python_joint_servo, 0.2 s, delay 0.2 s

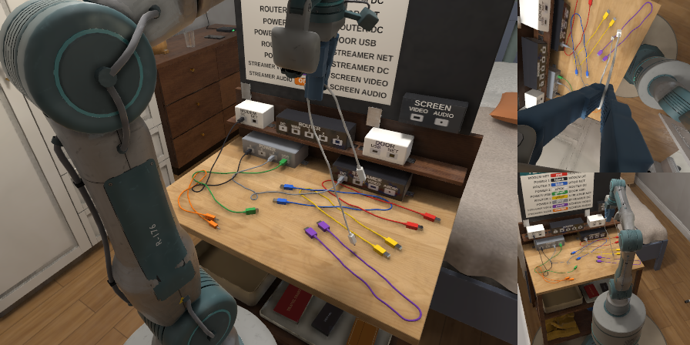R joints 21 -11 92 7 93 -106, 369 -102 413, 13 8 -99, -99 8 -13, 0. Torso joints 22. Base. Camera -217 -268 645, 74 37 -56, 42 -91 -5
arm.servo_j([0.375, -0.188, 1.603, 0.120, 1.626, -1.853])
arm.gripper.move(0.000)
torso.move(0.022)
base.move(0.000, 0.000, 0.000)

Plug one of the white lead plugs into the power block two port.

arm.servo_j([0.376, -0.187, 1.602, 0.115, 1.625, -1.855])
